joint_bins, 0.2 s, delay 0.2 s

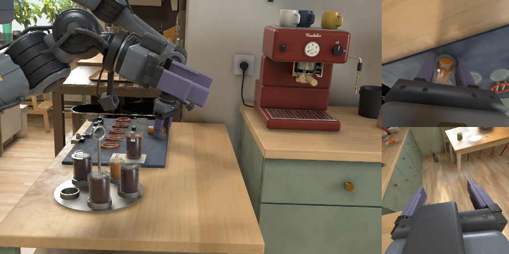R joints -7 22 -5 135 10 -59 16, 526 -291 1172, 93 -9 -36, -10 -100 1, 94. L joints 65 51 -106 49 -62 5 -118, 427 574 836, -16 10 -98, -51 -86 0, 44. Torso joints 550. Base. Camera 494 -961 1302, 3 96 -28, 100 -1 4

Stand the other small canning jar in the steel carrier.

128 128 128 128 128 128 128 255 134 148 135 158 130 121 133 93 128 128 128 128
